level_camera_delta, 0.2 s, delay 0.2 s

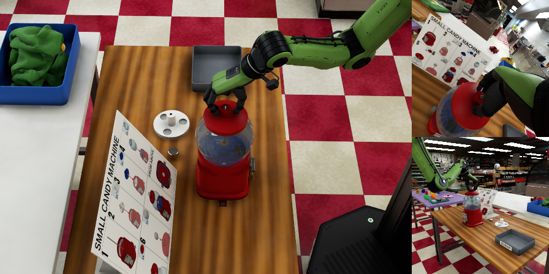R 61 1106 1012, 0 100 0, -100 0 4, 37, tips 15 21 125, 23 73 125, 6 73 125, -10 41 66. Base. Camera 1406, 1 77 64, 100 -1 0

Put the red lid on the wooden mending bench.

R500500500500500500475t500510498i500494499m500494499r500500500 B500500500
